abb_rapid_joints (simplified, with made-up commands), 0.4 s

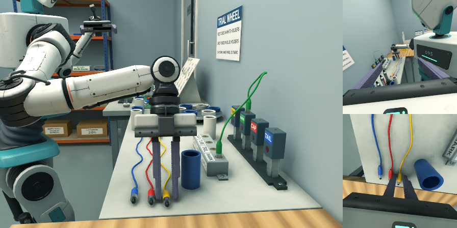R joints -56 45 70 106 -129 104 -83, 90 -685 15, -19 -23 -95, 78 -62 0, 24. L joints 62 30 -23 100 -47 90 -40, 349 46 395, -41 -88 -22, -90 43 -5, 128. Torso joints 388. Camera -242 -1059 306, 66 71 -23, 73 -68 0
T_ROB_R: MoveAbsJ [-55.5,45.0,69.7,105.8,-129.3,104.3,-82.6], v10, fine, tool0;
T_ROB_R: g_MoveTo 23.7;
T_ROB_L: MoveAbsJ [62.4,30.3,-23.0,99.6,-46.9,89.7,-39.6], v10, fine, tool0;
T_ROB_L: g_MoveTo 128.0;
Set_torso [388.5];

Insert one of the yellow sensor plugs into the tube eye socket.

T_ROB_R: MoveAbsJ [-55.4,45.0,69.9,105.5,-129.0,104.2,-82.9], v10, fine, tool0;
T_ROB_R: g_MoveTo 4.1;
